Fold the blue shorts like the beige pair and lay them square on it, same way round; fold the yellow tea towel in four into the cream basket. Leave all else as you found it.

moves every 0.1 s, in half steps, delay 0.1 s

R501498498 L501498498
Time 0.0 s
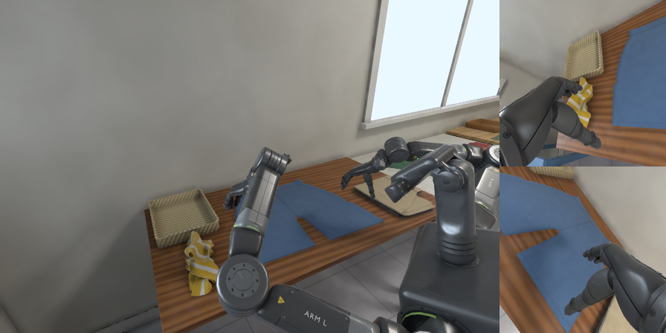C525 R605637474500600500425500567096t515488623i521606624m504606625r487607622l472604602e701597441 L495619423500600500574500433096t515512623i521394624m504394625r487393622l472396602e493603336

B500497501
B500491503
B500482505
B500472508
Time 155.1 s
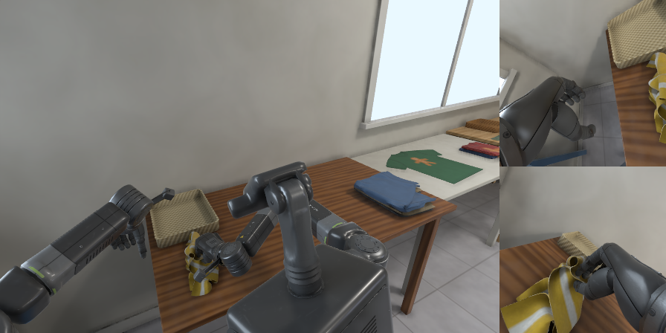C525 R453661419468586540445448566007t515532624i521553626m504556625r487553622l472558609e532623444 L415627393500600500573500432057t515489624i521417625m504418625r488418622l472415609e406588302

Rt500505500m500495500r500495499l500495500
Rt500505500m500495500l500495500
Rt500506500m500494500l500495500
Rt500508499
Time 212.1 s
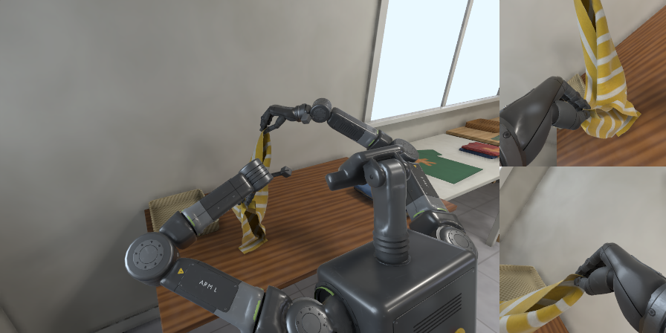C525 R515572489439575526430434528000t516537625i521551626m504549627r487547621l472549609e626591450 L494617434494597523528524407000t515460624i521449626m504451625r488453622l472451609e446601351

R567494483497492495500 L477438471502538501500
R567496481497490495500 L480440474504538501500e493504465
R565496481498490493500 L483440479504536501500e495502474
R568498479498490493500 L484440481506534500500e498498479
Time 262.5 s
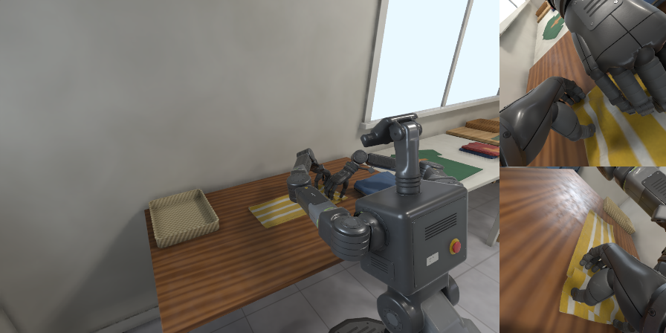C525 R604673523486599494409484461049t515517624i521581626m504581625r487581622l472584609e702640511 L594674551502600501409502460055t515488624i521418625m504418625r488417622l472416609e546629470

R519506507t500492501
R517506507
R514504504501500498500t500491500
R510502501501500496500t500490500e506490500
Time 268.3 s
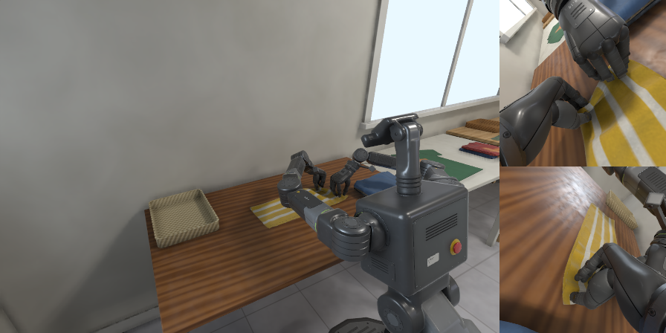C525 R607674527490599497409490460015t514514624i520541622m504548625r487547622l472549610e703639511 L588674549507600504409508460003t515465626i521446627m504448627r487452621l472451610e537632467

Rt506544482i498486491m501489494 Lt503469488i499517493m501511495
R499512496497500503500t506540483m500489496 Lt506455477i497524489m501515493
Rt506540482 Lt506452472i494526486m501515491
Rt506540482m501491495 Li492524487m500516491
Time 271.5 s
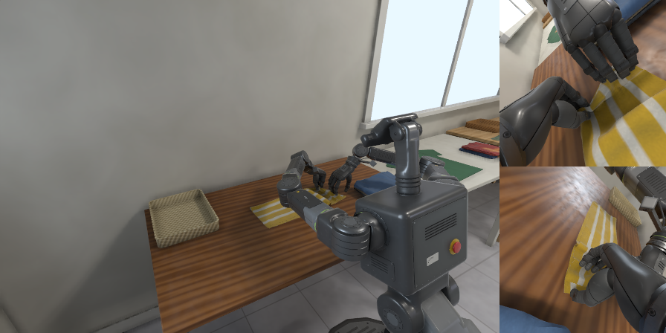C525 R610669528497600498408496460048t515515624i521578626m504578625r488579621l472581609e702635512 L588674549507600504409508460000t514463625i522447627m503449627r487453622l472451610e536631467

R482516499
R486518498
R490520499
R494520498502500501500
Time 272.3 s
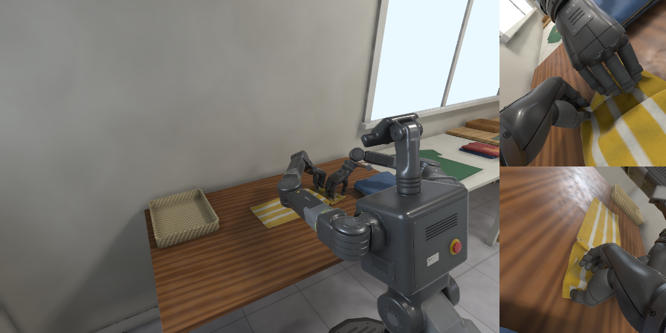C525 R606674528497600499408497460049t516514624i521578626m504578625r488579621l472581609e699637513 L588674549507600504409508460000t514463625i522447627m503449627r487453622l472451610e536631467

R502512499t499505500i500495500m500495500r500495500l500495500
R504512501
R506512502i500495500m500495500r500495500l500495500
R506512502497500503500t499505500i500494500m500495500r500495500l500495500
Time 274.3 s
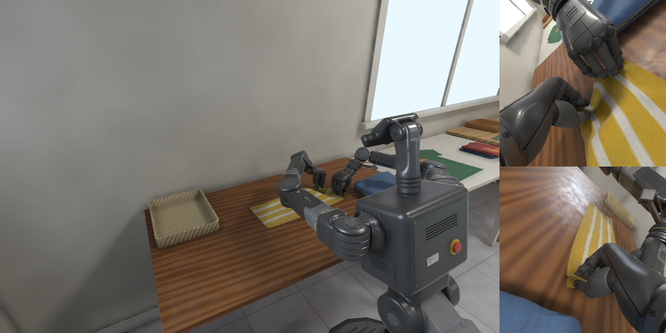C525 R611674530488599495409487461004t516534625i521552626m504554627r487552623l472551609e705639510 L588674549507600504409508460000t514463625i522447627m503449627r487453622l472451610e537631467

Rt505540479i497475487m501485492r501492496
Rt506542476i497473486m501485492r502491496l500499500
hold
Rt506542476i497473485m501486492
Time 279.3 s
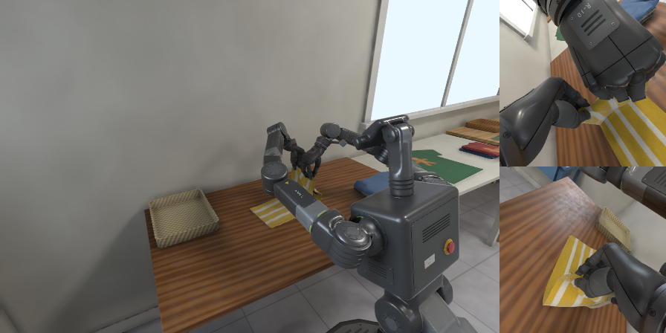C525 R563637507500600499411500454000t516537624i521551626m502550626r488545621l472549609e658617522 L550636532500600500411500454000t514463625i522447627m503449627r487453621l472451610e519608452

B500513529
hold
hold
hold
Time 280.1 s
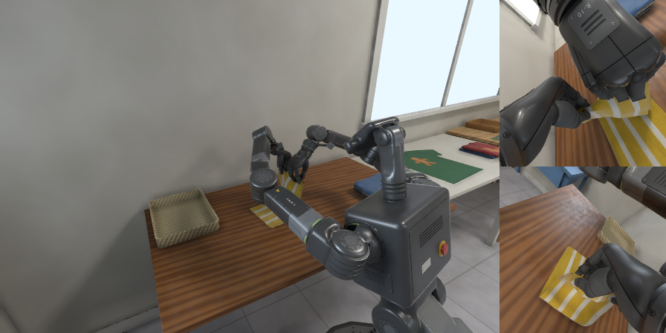C525 R551637501500600499414500448000t516537624i521552626m502550626r488545621l472549609e642617522 L537636524500600500415500448000t514462625i522447627m503449627r487453621l472451610e510608440

hold
hold
hold
R501494498 L501494498
R504490501 L502490499502500499500
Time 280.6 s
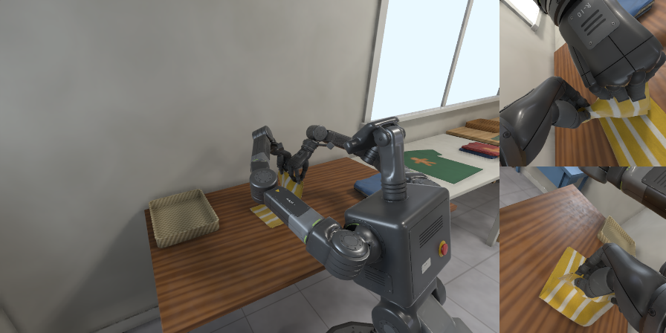C525 R551637501500600500414500448000t516537624i521552626m502550626r488545621l472549609e642617522 L537636524500600500415500448000t514462625i522447627m503449627r487453621l472451610e510608440

R507486504 L506486502
R509484505 L507484504505500497500
R511480505 L511482507505500497500
R514478508 L512482508507500496500
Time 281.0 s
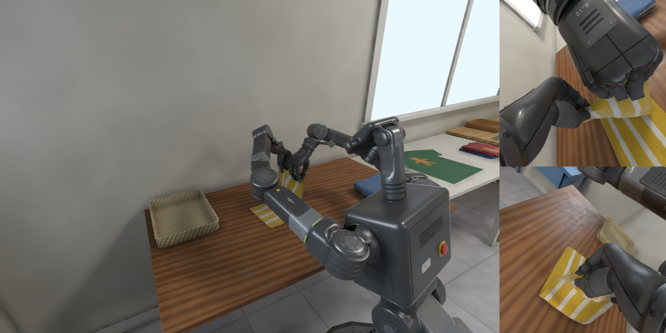C525 R552635502500600500414500448000t516537624i521552626m502550626r488545621l472549609e642617522 L538634525501600501415502448000t514462625i522447627m503449627r487453621l472451610e511607441

R516478511500498500500 L516480509507500496500
R518478511 L516480509508500494500
R520478512 L518480511508500494500
R521480514 L518484511508498494500
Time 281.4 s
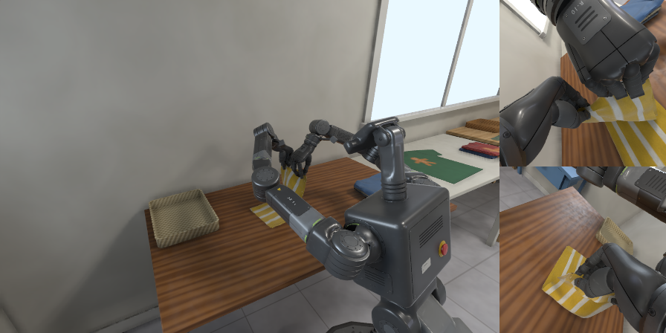C525 R555631504500600499415499448000t516537624i521552626m502550626r488545621l472549609e644615522 L541630528504600506415507448000t514462625i522447627m503449627r487453621l472451610e512607442

R521486514501498498500 L520488512508498494500
R520490512 L518490511510500494500
R520494512 L520494512509500496500
R521496514 L520498512507500496500
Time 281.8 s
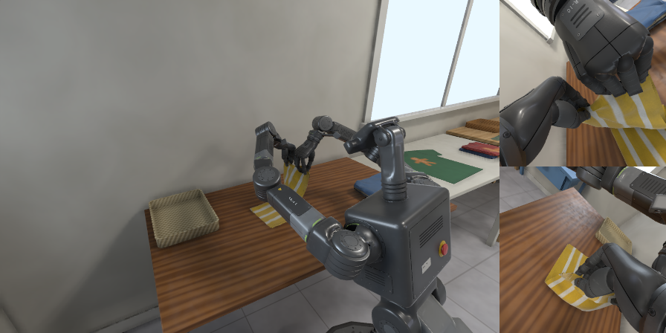C525 R560628507500600500415500447000t516537624i521552626m502550626r488545621l472549609e647615522 L545628531508599512416513448000t514462625i522447627m503449627r487453621l472451610e513607442

R523502515 L524502513505500495500
R525506515 L525506515
R525510515 L525510515505500497500
R524510513e527506499 L524512513505500497500
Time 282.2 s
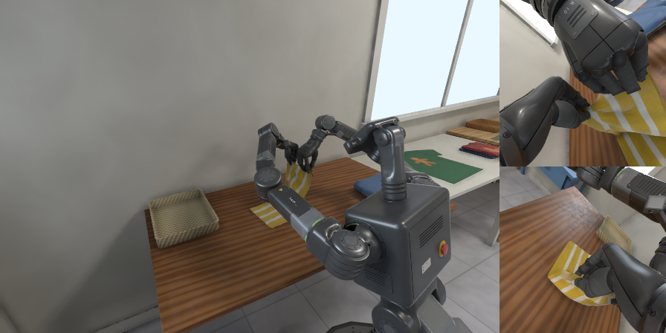C525 R564629511500600500415500447000t516537624i521552626m502550626r488545621l472549609e650616522 L549629534511598515416517449000t514462625i522447627m503449627r487453621l472451610e515609444

R518512509 L515512506505500497500
R509514505 L510512503503500497500
R501516498502500499500 L499516496
R491516494503500497500 L491518494
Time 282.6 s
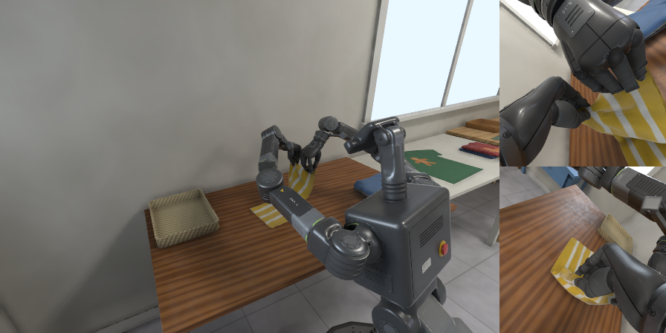C525 R568631513500600500415500447000t516537624i521552626m502550626r488545621l472549609e655617522 L553631537512598518416520449000t514462625i522447627m503449627r487453621l472451610e516611445

R485516488503500497500 L485518488499500498500e486508496
R481518485503500497500 L483518485
R481520485503500497500 L481518485499500498500
R481520485504500495500 L481518485499500498500
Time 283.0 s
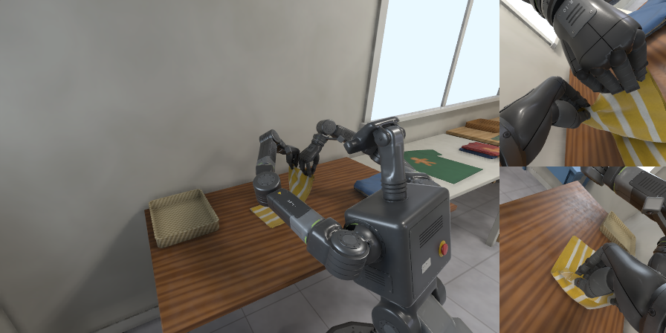C525 R566635512502600501415503447000t516537624i521552626m502550626r488545621l472549609e653618522 L551635535514598517416521449000t514462625i522447627m503449627r487453621l472451610e513613444

R479520484 L479518484
R478518484503500497500 L478518484499500498500
R476518483503500497500 L478520484499500496500
R478518484503500497500 L478518484
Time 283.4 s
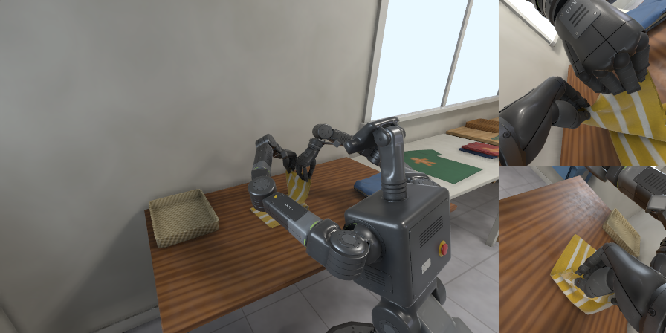C525 R562640509505600503415506447000t516537624i521552626m502550626r488545621l472549609e649619522 L547639533515597516417521449000t514462625i522447627m503449627r487453621l472451610e509617441

R479516484503500497500 L479516484
R481514485503500497500 L481514485499500498500
R483510487 L483512487
R484510489501500498500 L485508488
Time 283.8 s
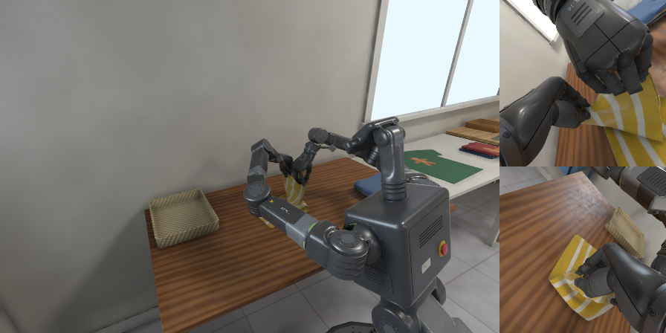C525 R558643507507600505416509447000t516537624i521552626m502550626r488545621l472549609e645620522 L543643530517597516417523449000t514462625i522447627m503449627r487453621l472451610e505620438

R488506491501500498500 L488506491501500498500
R492504492 L492504492
hold
R499500496 L499498496
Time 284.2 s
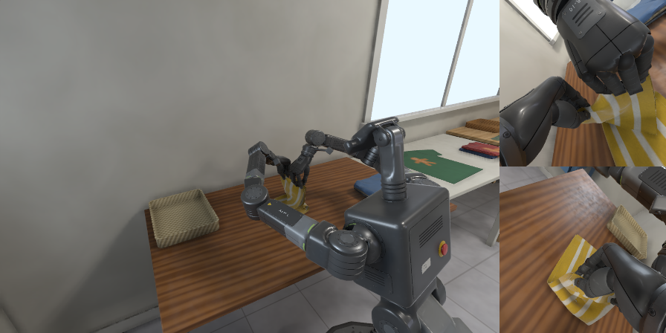C525 R555645505509599505416510447000t516537624i521552626m502550626r488545621l472549609e642620522 L540645529518597516417524449000t514462625i522447627m503449627r487453621l472451610e503622437

hold
R501498498
hold
hold
hold
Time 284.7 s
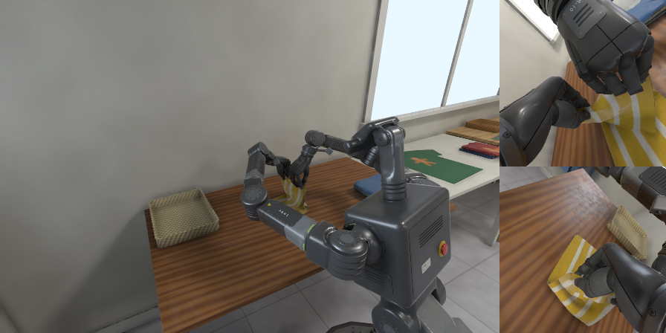C525 R555645505509599505416510447000t516537624i521552626m502550626r488545621l472549609e642620522 L540645529519597516417524449000t514462625i522447627m503449627r487453621l472451610e503622437

R499496498
hold
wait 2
R501490498 L501492498
R501484498 L501484496502500501500
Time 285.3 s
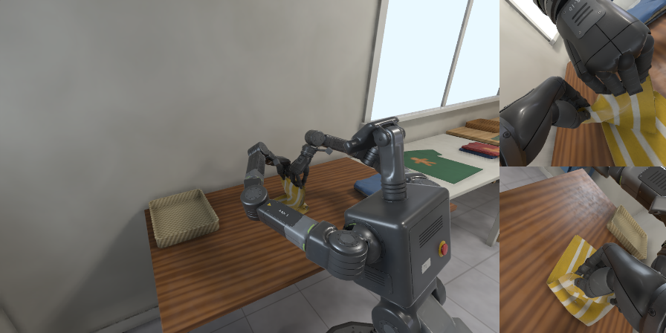C525 R555645505509599505416510447000t516537624i521552626m502550626r488545621l472549609e642620522 L540645529518597516417524449000t514462625i522447627m503449627r487453621l472451610e503622437

R502474499e494484498 L503474497
R503468497e499478498 L503466497504500501500
R504458499 L502460499
R504456499 L504458499504500501500
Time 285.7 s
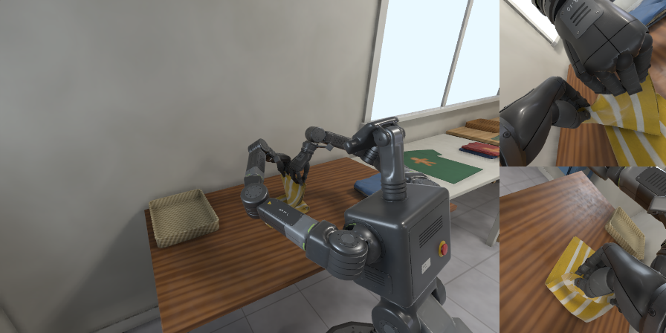C525 R555640505509599505416510447000t516537624i521552626m502550626r488545621l472549609e642617522 L540640529518597517417524449000t514462625i522447627m503449627r487453621l472451610e503620437

R504454501499500502500 L506458500504500501500
R506456502 L506458500504500501500e509474505
R506456502 L506456500504500501500e510472503
R508456502 L506456500506500502500
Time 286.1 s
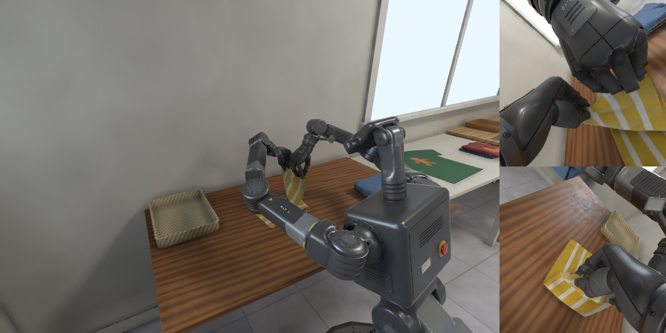C525 R556632506508600505416509447000t516537624i521552626m502550626r488545621l472549609e641613521 L541632529518597519417525450000t514462625i522447627m503449627r487453621l472451610e504616437

R508456502499500502500 L508458500
R510456503 L510458503506500502500
R512458503 L511460505
R511456505 L514460504506500502500
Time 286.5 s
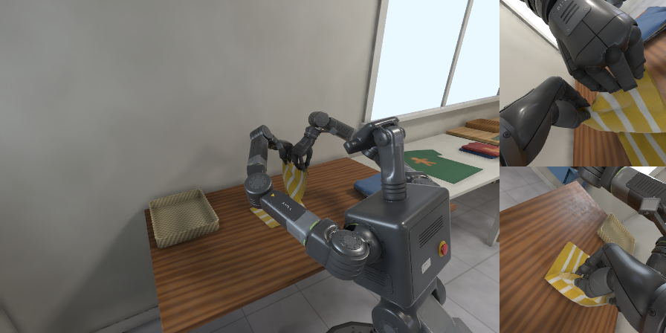C525 R558624507507600505416508447000t516537624i521552626m502550626r488545621l472549609e641610521 L543625530517596522417526451000t514462625i522447627m503449627r487453621l472451610e506611438

R511460505498500499500 L514462504
R511464505 L512466503504500499500
R510474503499500502500 L510474503504500499500
R508480502 L506482502
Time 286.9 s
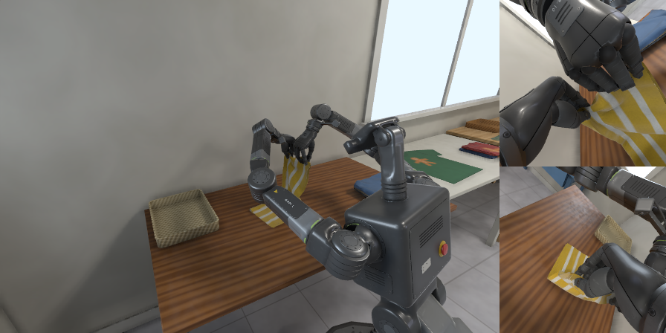C525 R560616508507600504415508447000t516537624i521552626m502550626r488545621l472549609e641607520 L545618532517595525417527452000t514462625i522447627m503449627r487453621l472451610e509607440

R504488499 L502488499
hold
hold
hold
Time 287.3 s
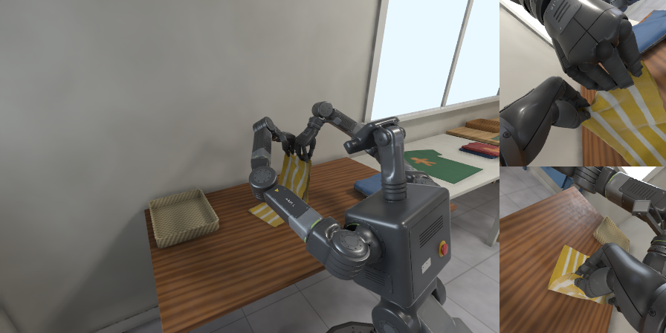C525 R561615509506600504415507447000t516537624i521552626m502550626r488545621l472549609e641606520 L546616532516595526417527452000t514462625i522447627m503449627r487453621l472451610e510606440

hold
hold
hold
R499500496
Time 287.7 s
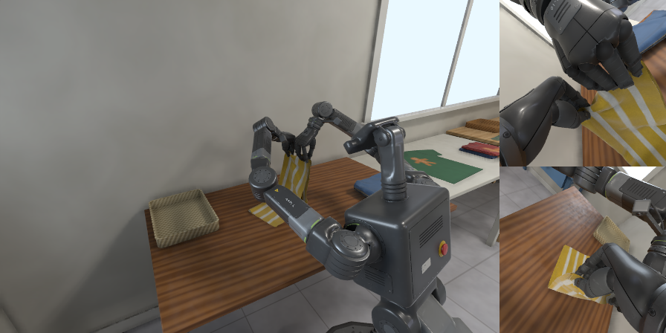C525 R561615509506600504415507447000t516537624i521552626m502550626r488545621l472549609e641606520 L546616532516595526417527452000t514462625i522447627m503449627r487453621l472451610e510606440

hold
hold
hold
hold
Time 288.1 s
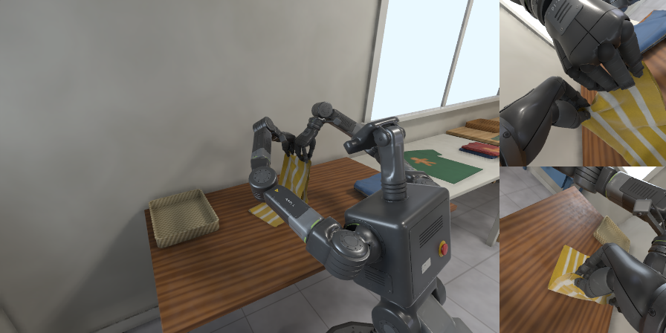C525 R561615509506600504415507447000t516537624i521552626m502550626r488545621l472549609e641606520 L546616532516595526417527452000t514462625i522447627m503449627r487453621l472451610e510606440

hold
hold
R502492499 L503496497
R504486499 L505496497
R506478500 L507496498
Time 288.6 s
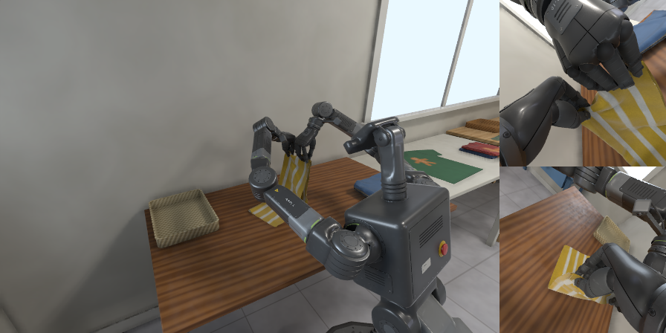C525 R561614509506600504415507447000t516537624i521552626m502550626r488545621l472549609e641606520 L546616532516595526417527452000t514462625i522447627m503449627r487453621l472451610e510606440

R506476500e499484496 L507498498
R506476502 L509498498
R506476502 L509498498
R506478500 L507498498
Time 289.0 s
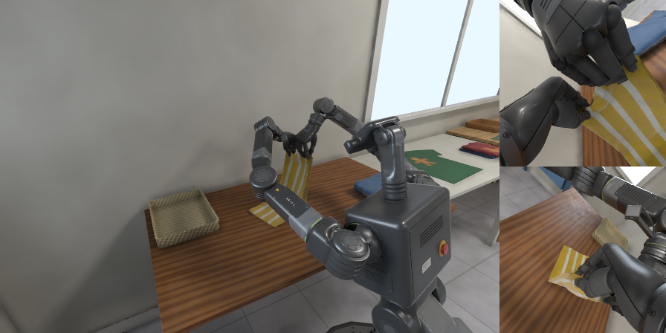C525 R562610510506600504415507447000t516537624i521552626m502550626r488545621l472549609e642603519 L548616533516595526417527452000t514462625i522447627m503449627r487453621l472451610e511606440

R504482499 L504498499
R502488499
hold
hold
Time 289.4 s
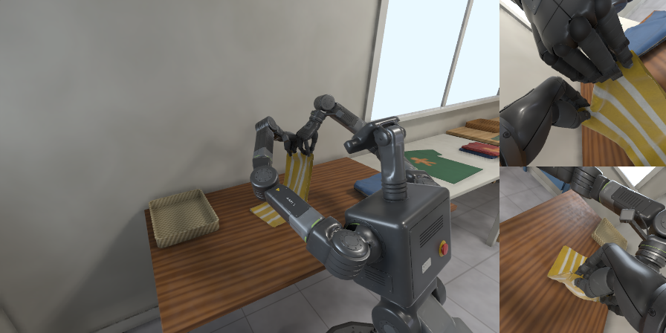C525 R563608510506600504415507447000t516537624i521552626m502550626r488545621l472549609e641602519 L548616533516595526417527452000t514462625i522447627m503449627r487453621l472451610e511606441

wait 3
L501498498
R500500500 L500500500
R501502502500498500500 L501502502
R503502505 L501504502502498501500
R505502505500498500500 L501504504
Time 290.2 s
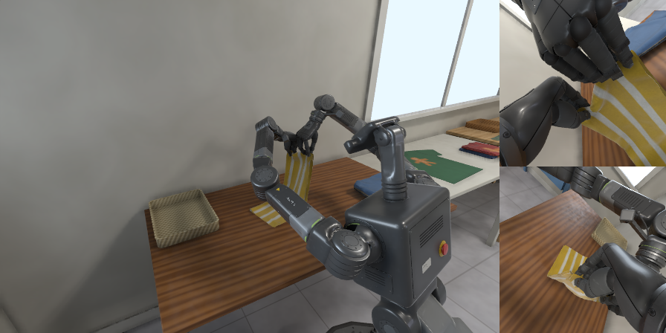C525 R563608510506600504416507447000t516537624i521552626m502550626r488545621l472549609e641602519 L548616534517595526417527452000t514462625i522447627m503449627r487453621l472451610e512606441

R504504507 L501506504502498501500
R504508507501498498500 L500508506502496501500
R504510509501496498500 L502510509
R504512509500496500500 L500512508502496501500
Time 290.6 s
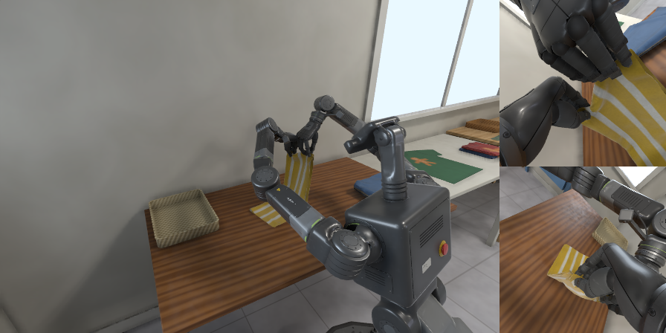C525 R564609512506600504416507446000t516537624i521552626m502550626r488545621l472549609e642603519 L549618535516595527417528451000t514462625i522447627m503449627r487453621l472451610e512607442

R506512510500496500500 L502514509504496501500
R506514510502496501500 L504514507504496501500
R506514508502496501500 L505514505502496501500
R507516506500496500500 L503516505502496501500
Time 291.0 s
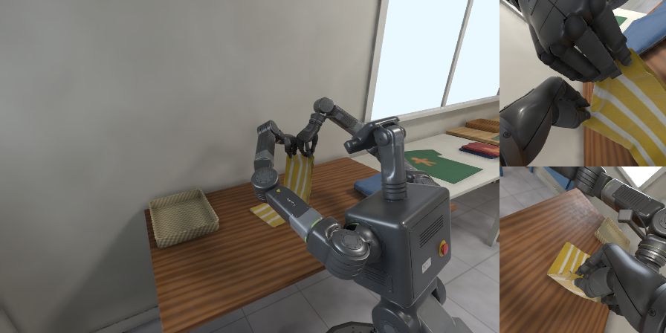C525 R565612515506600504418507443000t516537624i521552626m502550626r488545621l472549609e643605520 L549621538515595529419528449000t514462625i522447627m503449627r487453621l472451610e512609442

R507518506500496500500 L503518505502496501500e497506497
R505518505 L503518503
R505520505500498500500 L503518503502498499500
R505520504500498500500 L506518502
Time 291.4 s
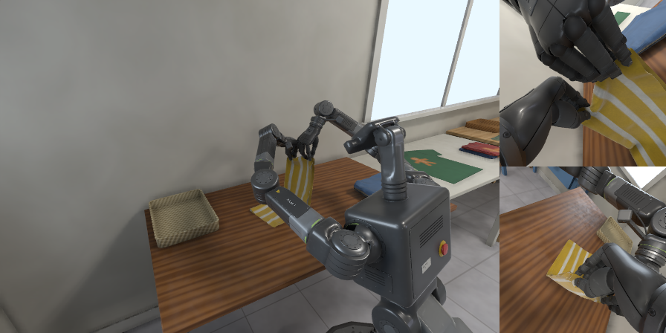C525 R566617517506600504419507441000t516537624i521552626m502550626r488545621l472549609e644608521 L550625539514594530420528447000t514462625i522447627m503449627r487453621l472451610e511610442

R508524502 L506522502
R508526502e518514503 L506522502
R508528502 L506524500502500499500
R504524499 L504522499
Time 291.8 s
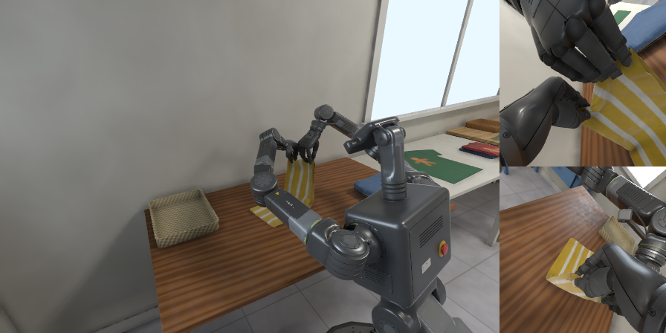C525 R567622518506600504420507441000t516537624i521552626m502550626r488545621l472549609e647611521 L551629540514594531420529447000t514462625i522447627m503449627r487453621l472451610e511613442

R501522496 L501520498
R496520493502500499500 L497518495
R492518492 L492520490498500499500
R489516489503500497500 L487518486
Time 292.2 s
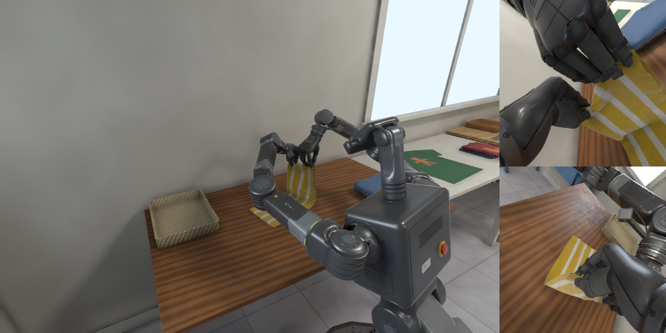C525 R568627518506600504420507441000t516537624i521552626m502550626r488545621l472549609e649613522 L552634541515594532420530448000t514462625i522447627m503449627r487453621l472451610e510616442

R485516488 L483518485499500498500
R483514485 L483516485
R483514485502500499500 L483516485
R485514486503500497500 L485514488498500499500
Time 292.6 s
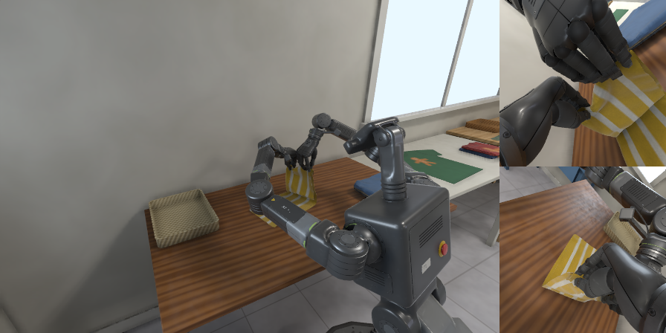C525 R565630516507600505420509441000t516537624i521552626m502550626r488545621l472549609e647614522 L549638538516594531421530447000t514462625i522447627m503449627r487453621l472451610e507619440

R485514486 L487512486
R485512486 L485512488499500498500
R485512486502500499500 L483512485499500498500
R485510486 L485510488e492504492
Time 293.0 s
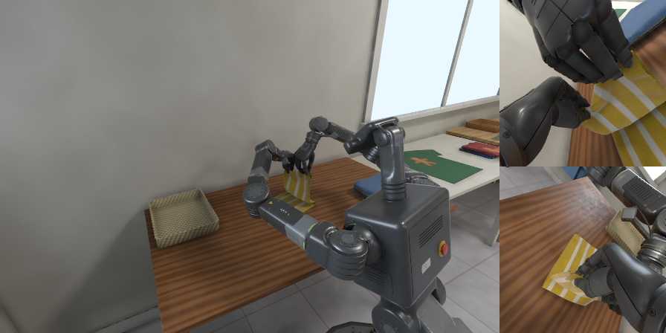C525 R562633514509599506420511441000t516537624i521552626m502550626r488545621l472549609e644615522 L546641536516594530421530447000t514462625i522447627m503449627r487453621l472451610e504621438

R485508486 L487508486498500499500
R487508488501500498500 L487506488498500499500
R489508489 L489508489
R490506491 L490506491
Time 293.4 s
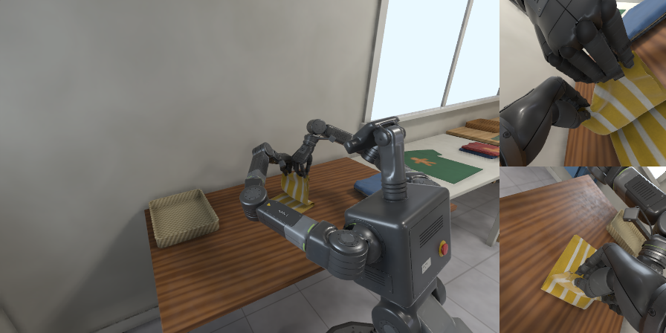C525 R560636512510599507420512441000t516537624i521552626m502550626r488545621l472549609e642616522 L543643534517594528421530447000t514462625i522447627m503449627r487453621l472451610e502622436

R492502492502500499500 L492504492
R494502492 L496502493498500499500
R496500493 L497500495
hold
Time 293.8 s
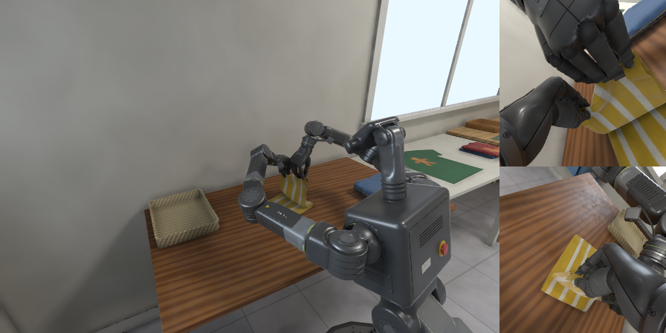C525 R558637511511599508421514441000t516537624i521552626m502550626r488545621l472549609e640616522 L541644533517594528421530447000t514462625i522447627m503449627r487453621l472451610e501623435

L499498496
hold
hold
L501498498
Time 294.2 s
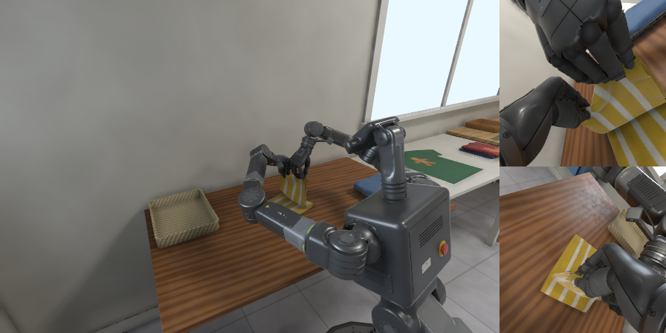C525 R558637511511599508421514441000t516537624i521552626m502550626r488545621l472549609e640616522 L541645533518595527421530446000t514462625i522447627m503449627r487453621l472451610e501623435

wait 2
R499498498 L499498496
R495500495501500498500 L495498495501500498500
R492502492 L490500491501500496500
R491504489503500497500 L489502489
